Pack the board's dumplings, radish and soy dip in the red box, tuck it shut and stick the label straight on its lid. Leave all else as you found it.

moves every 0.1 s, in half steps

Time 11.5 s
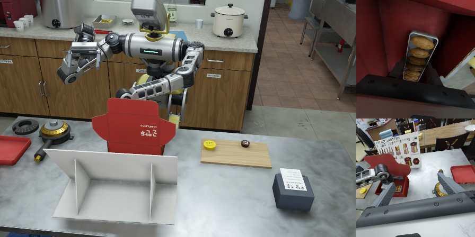C532 R403648579510547412401500489110e363684641 L465719547526597498510499600051e513657585

L500528500
L500518500498500500514
L500508500
L500502500500500500500
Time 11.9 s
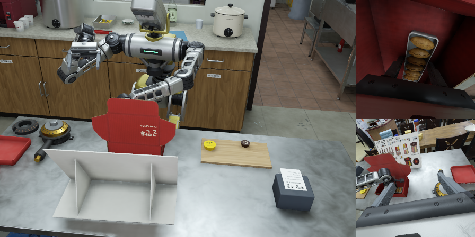C532 R403647579510547412401500489110e363684641 L465724548526597497510500600065e512659585

L500500500
hold
hold
L500458500
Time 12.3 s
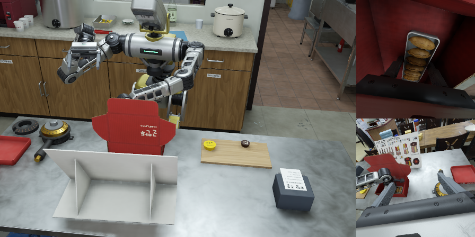C532 R403648579510547412401500489110e363684641 L465723548526597498510500600065e512660585

L502416500
L506394498500498502500
L516398499498494504500
L544424494494484508500
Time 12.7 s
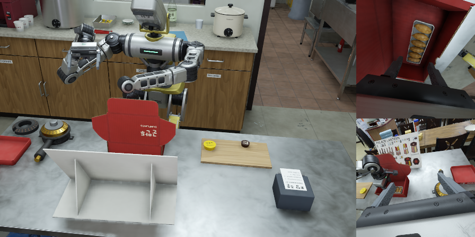C532 R403648579510547412401500489110e363684641 L466703547524597497508501600065e516649584

L573456492489474513503
L589480488489468517500
L591492488489468517500
L591498488487468517500
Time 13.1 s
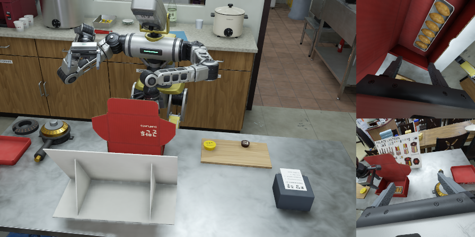C532 R403647579510547412401500488110e363684641 L484697545514599493486509599068e539647584

L591498488487468517500
L589496488489468517500
L585498490489470517503
L578500494487470517500
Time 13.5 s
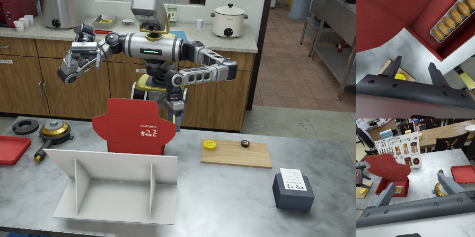C532 R403648579510547412401500488110e363684641 L505696542502599484459515590071e561649591

L572500498487468517500
L566500499487468517500
L562502501487468517500
L560504505487468517500
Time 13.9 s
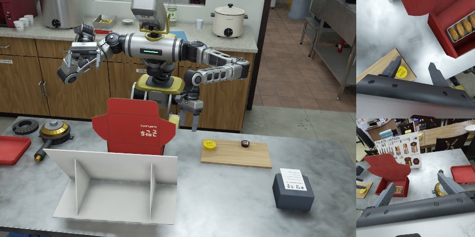C532 R403648579510547412401500488110e363684641 L518697542494597475439516577071e576651601

L556504509487468519500
L550506510487470519500
L548508510489470517500
L548510510489468517500
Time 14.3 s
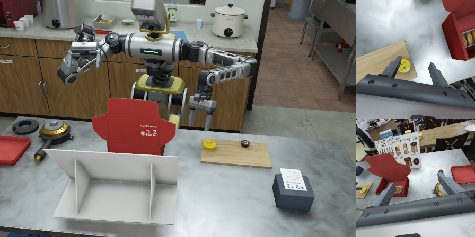C532 R403647579510547412401500488110e363684641 L530698544488592463419512557071e588654613

L548512510487468517500
L547516512487468517500
L546522510487468517500
L546530510487470517500
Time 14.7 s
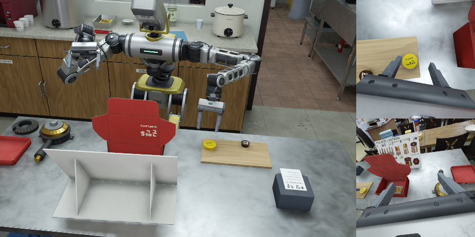C532 R403647579510547412401500488110e363684641 L541702547486586451406504534071e595655626

L542534510489472517500
L526522507494482510500
hold
hold
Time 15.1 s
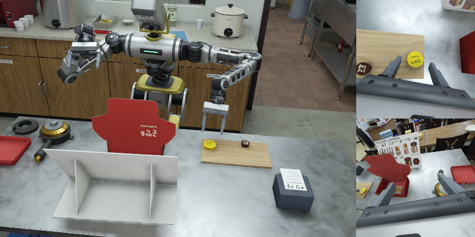C532 R403648579510547412401500489110e363684641 L545706548487583446403500524071e598655633

L500500500500500500500
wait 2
L493532486
L487560473500500500497
L489564475
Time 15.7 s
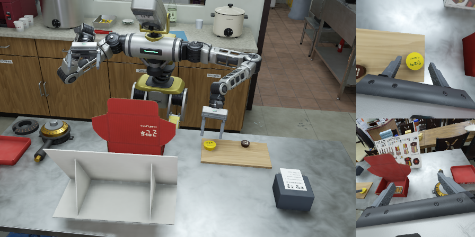C532 R403647579510547412401500489110e363684641 L544712545487583446403500524068e597657630

L495548486500500500497
L498534496
L500524500
L500510500
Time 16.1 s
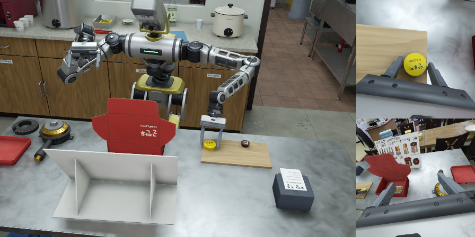C532 R403647579510547412401500489110e363684641 L543721543487583446403500524065e596658627

L500502500
hold
L500500500500500500497
L500500500500500500496
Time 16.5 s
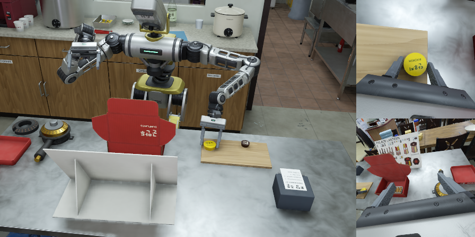C532 R403647579510547412401500489110e363684641 L543721543487583446403500524061e596659627

L500500500500500500497
hold
L500500500500500500497
hold
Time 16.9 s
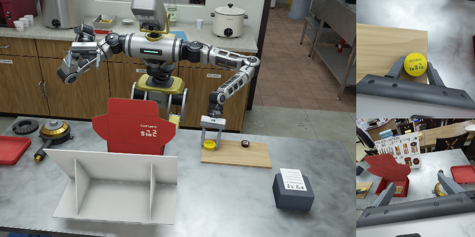C532 R403647579510547412401500489110e363684641 L543721543487583446403500524055e596659627

L500500500500500500497
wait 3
L492470498
L482438491500502500500
L463420482500504500500e491484476
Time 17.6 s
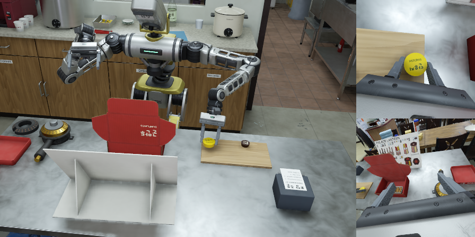C532 R403647579510547412401500489110e363684641 L541715542486583446403500524055e595658626

L443422475500504500500
L424436466500506500500
L410454464500508500500
L402468465500508500500
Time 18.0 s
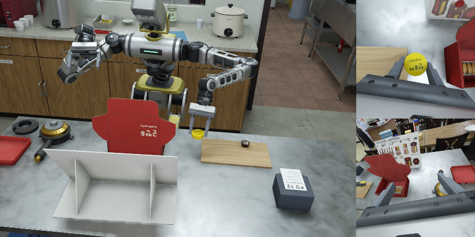C532 R403647579510547412401500489110e363684641 L526701536484583447404500529055e588656614

L395480473500506500500
L393488483498506500500e435494433
L390494491e431494439
L392500499e431494445
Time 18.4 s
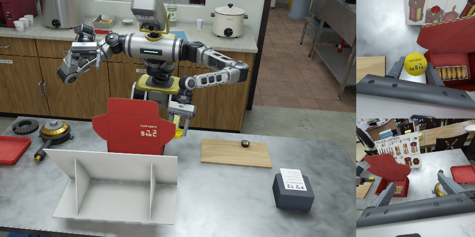C532 R403648579510547412401500489110e363684640 L506698532482583447405500533055e574655599

L390504507500502500500
L391504509
L391504509500502502500
L391506509
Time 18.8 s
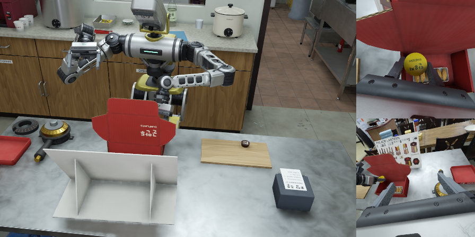C532 R403647579510547412401500489110e363684640 L482698533481583448406500534055e556655589

L389506509
L389504511500502500500
L399504509
L438502505
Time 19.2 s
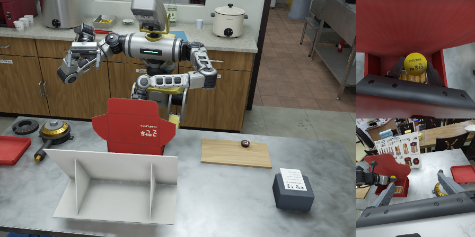C532 R403647579510547412401500489110e363684640 L456700535481583448406500535055e536656584

hold
L500500500
hold
hold
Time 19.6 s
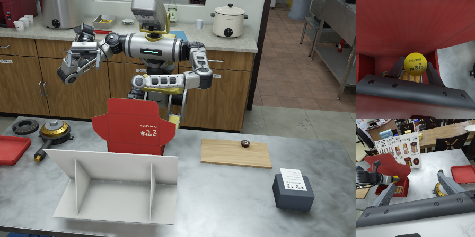C532 R403647579510547412401500489110e363684640 L453700536480583448406500535055e533656583

hold
hold
L498534500
L496568498
L498580494500498500500e492530502
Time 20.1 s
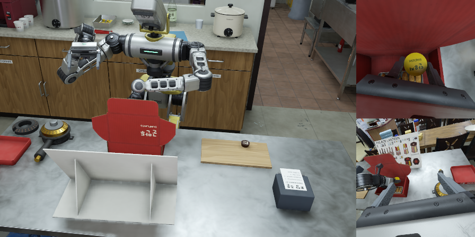C532 R403648579510547412401500489110e363684640 L452707536480583448406500535055e533660584

L499570488e494528504
L499558488
L498548492
L500532496
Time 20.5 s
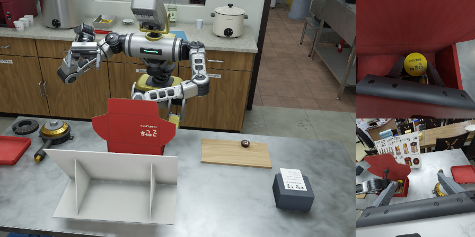C532 R403648579510547412401500489110e363684641 L452720533481583448406500534055e531666584

L500518500500500500508
L500508500
hold
hold
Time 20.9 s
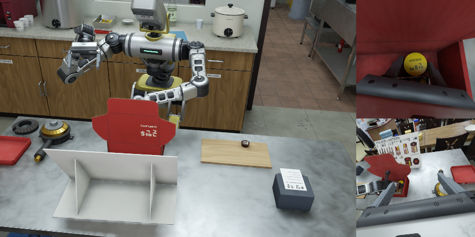C532 R403648579510547412401500489110e363684641 L452723533481583448406500534063e531667584

hold
hold
L502458504
L502416508
L505392514
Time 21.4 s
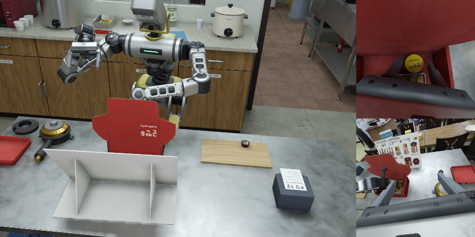C532 R403647579510547412401500489110e363684641 L453711534481583448406500534063e532663584

L515398521
L549422518500496500500
L584452512500492500497e578470510
L606478505500490500500
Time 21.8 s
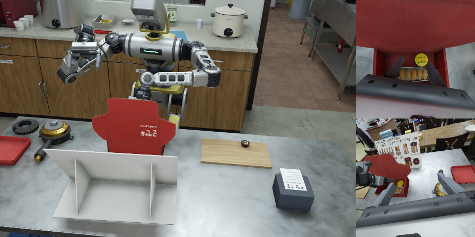C532 R403648579510547412401500488110e363684641 L465696538482583447405499531060e542654585

L614492504500488500500
L614496504500488500500
L614496504502488498497
L614496504502488498500
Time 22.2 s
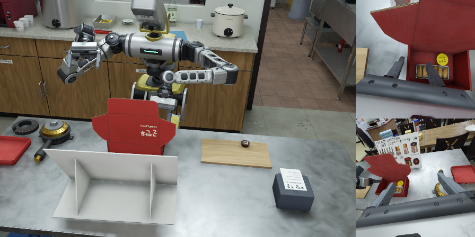C532 R403647579510547412401500488110e363684641 L487695538487583446403500523057e563654592

L614498504500488500500
L614500506500490500500e579498558
L614500510500490500500e575496564
L613502514500488500500e569498567
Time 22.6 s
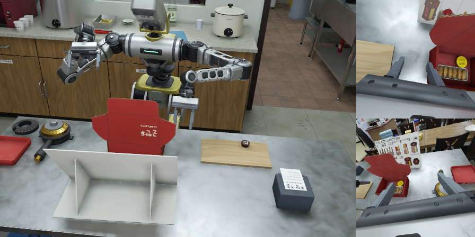C532 R403648579510547412401500488110e363684641 L515695540492583444401499514057e580654605

L613504516500488500500e562500573
L611506519502488498500
L611508521502490498500
L611508521500490500500
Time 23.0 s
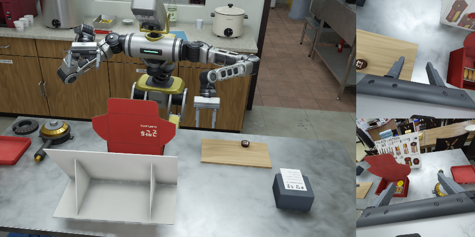C532 R403648579510547412401500488110e363684641 L539696544497583444400500506057e593654621

L611508523500488500500
L611510523500488500500
L611512523500488500500
L609518523500488500500
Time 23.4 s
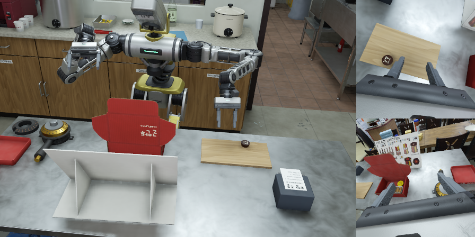C532 R403647579510547412401500488110e363684641 L563699549501583444400499497057e600654640

L607526523500490498500
L607534523500490498500e511498559
L597536521500490500500e506502548
L559524513500492500500
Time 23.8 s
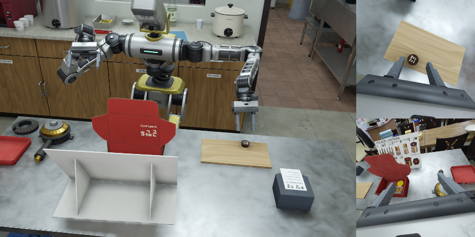C532 R403647579510547412401500489110e363684640 L585706554506583444401500490057e602653652

L520508503
L502500500
L500500500
hold
hold
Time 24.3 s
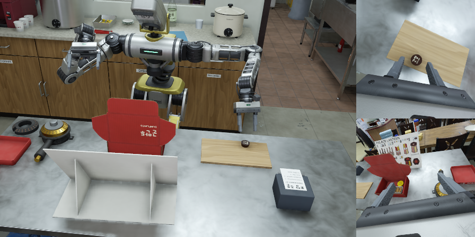C532 R403647579510547412401500489110e363684640 L586706554506583444401500489057e602653654

L495530486500500500497
L491560474
L493564476
L499550486500500500497
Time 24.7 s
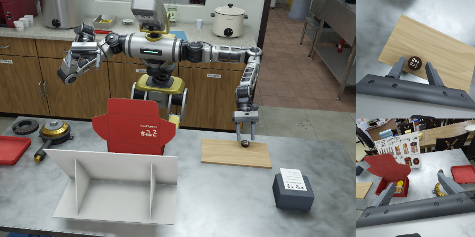C532 R403648579510547412401500489110e363684640 L585717550506583445401500489051e602654648

L500534496
L500522498500500500497
L500512500
hold
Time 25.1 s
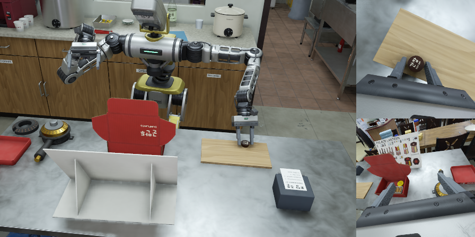C532 R403647579510547412401500489110e363684640 L585721549506583445401500489048e601654646

hold
L498498500500500500497
L500498500500500500496
L500498500500500500497
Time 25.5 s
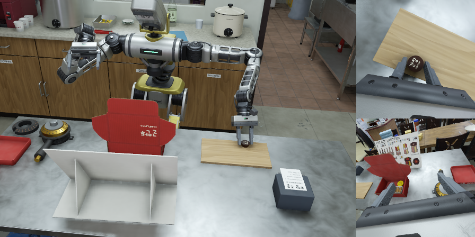C532 R403647579510547412401500489110e363684640 L585721549506583445401500489042e601654646

L500500500
L500500500500500500497
hold
L500500500500500500497
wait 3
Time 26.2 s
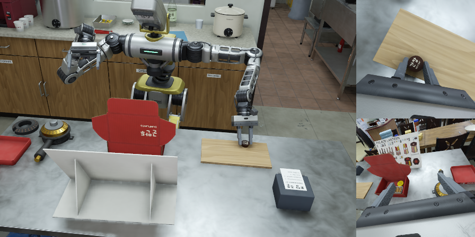C532 R403647579510547412401500489110e363684640 L585721549506583445401500489038e601654646

L488474497500502500500
L470448493
L447434485500504500500
L427436480500508500500
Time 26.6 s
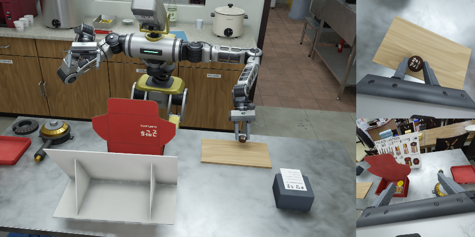C532 R403647579510547412401500489110e363684640 L578712548505583444400500491038e601654644

L411444476500510500500
L403458475500510500500
L399472473500510500500
L397482473500510500500e475500429
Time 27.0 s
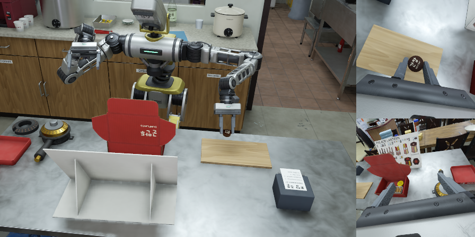C532 R403647579510547412401500489110e363684640 L558702542501583444400500498038e598655633

L395486473500510500500e470496424
L395488473500510500500e462498422
L395488473500510502500e456498424
L393488473500510502500e452496426
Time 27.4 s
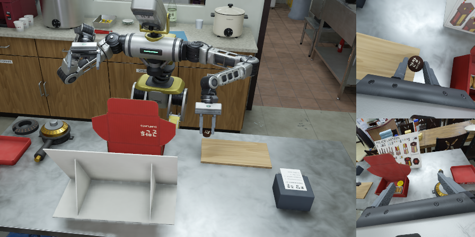C532 R403648579510547412401500489110e363684641 L535699536497583444400500506038e590654616

L393490477500510500500
L393494481500510500500
L393496487498508500500
L392498493498508500500
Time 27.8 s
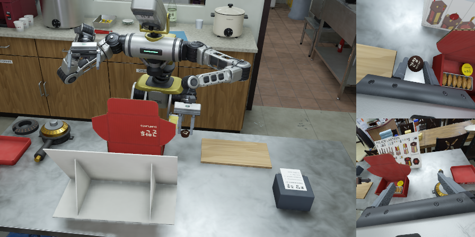C532 R403647579510547412401500489110e363684641 L512698532493583445401500512038e577654601

L392502497500506500500e429498444
L394504501500506500500e424496450
L394506503e420498456
L392506505500504502500e416504462
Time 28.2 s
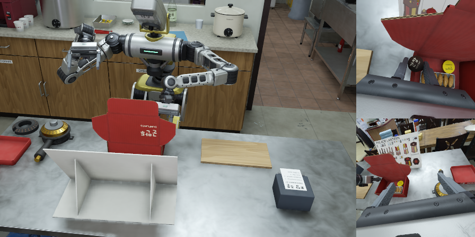C532 R403647579510547412401500489110e363684640 L488699532491583445401500516038e560654590

L392506507500504502500e414502466
L400506507500504500500
L438504503
L478502501
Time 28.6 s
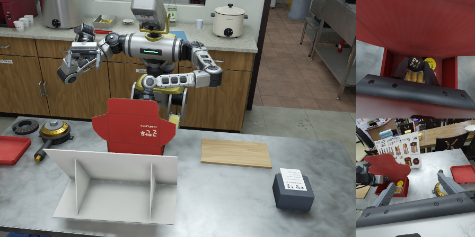C532 R403648579510547412401500489110e363684641 L468700534490583445402500519038e543654585

hold
hold
hold
L502534498
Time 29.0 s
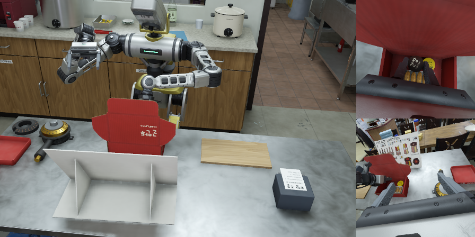C532 R403647579510547412401500489110e363684641 L468700534489583445402500519038e543654585

L502568496
L502580490
L499570488
L498560490
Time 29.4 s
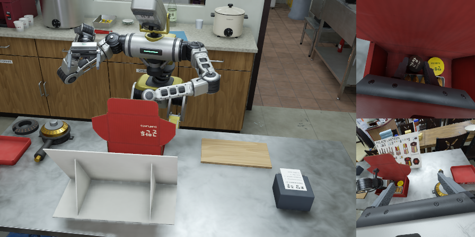C532 R403648579510547412401500489110e363684641 L469717532490583445402500519038e542662585

L500546492
L500532496
L500520500500502500509
L500508500
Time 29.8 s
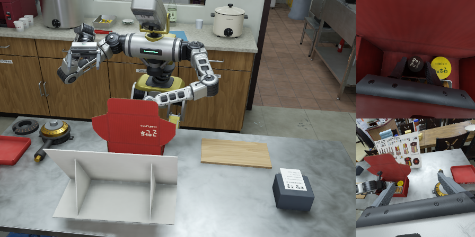C532 R403647579510547412401500489110e363684641 L469723531489583445402500519047e541666585

hold
L500500500
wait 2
L500460504
L500420508e510456496
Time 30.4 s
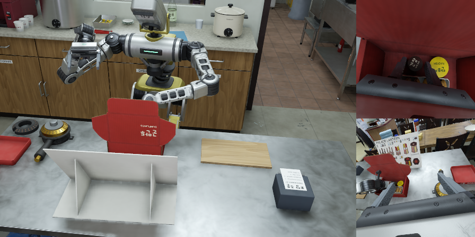C532 R403648579510547412401500489110e363684641 L469720531489583446402500520047e542665585

L503398514e512444497
L509400522498502502497
L527406529492510504500
L548418532488518505500
